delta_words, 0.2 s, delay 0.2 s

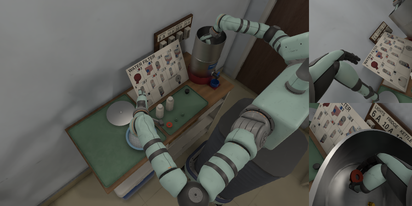R 309 816 940, 8 95 -31, -85 22 48, 32, tips 13 15 104, 18 60 105, 3 61 105. L -51 735 489, -5 87 49, 11 49 -86, 81, tips 13 11 103, 18 -89 104, 4 -89 105. Base. Camera 1870, 0 83 55, 100 0 0

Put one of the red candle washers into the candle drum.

R left 1 down 17 near 1 tipaway 0 close 15t501509498i500495499m500496499 L right 0 tipaway 0t500500500i500500500m500500500 B500500500
